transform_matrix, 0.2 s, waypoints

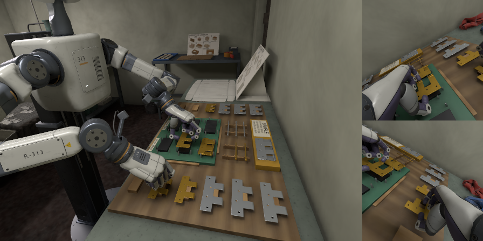R 476 -296 886, -1 25 -97, 100 5 0, 13, tips 17 27 107, 17 67 108, 6 43 74, -10 40 66, -21 39 59. L 520 -101 899, 10 -25 -96, -99 6 -12, 27, tips 16 -19 107, 16 -77 108, 6 -45 63, -10 -43 56, -22 -42 51. Base. Camera 669 -704 1296, -23 86 -45, 97 22 -6
right matrix: -0.050 0.999 -0.014 0.476 0.968 0.052 0.246 -0.296 0.246 -0.002 -0.969 0.886; gripper: 0.013; thumb: 0.017 0.027 0.107; index: 0.017 0.067 0.108; middle: 0.006 0.043 0.074; ring: -0.010 0.040 0.066; little: -0.021 0.039 0.059
left matrix: -0.091 -0.991 0.100 0.520 -0.967 0.064 -0.247 -0.101 0.238 -0.119 -0.964 0.899; gripper: 0.027; thumb: 0.016 -0.019 0.107; index: 0.016 -0.077 0.108; middle: 0.006 -0.045 0.063; ring: -0.010 -0.043 0.056; little: -0.022 -0.042 0.051
base: 0.000 0.000 0.000

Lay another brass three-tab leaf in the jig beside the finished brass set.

right matrix: -0.050 0.999 -0.014 0.477 0.968 0.052 0.245 -0.296 0.246 -0.002 -0.969 0.886; little: -0.021 0.040 0.060
left matrix: -0.091 -0.991 0.100 0.519 -0.967 0.064 -0.247 -0.101 0.239 -0.119 -0.964 0.894; gripper: 0.012; thumb: 0.016 -0.026 0.105; index: 0.017 -0.069 0.105; ring: -0.010 -0.042 0.057
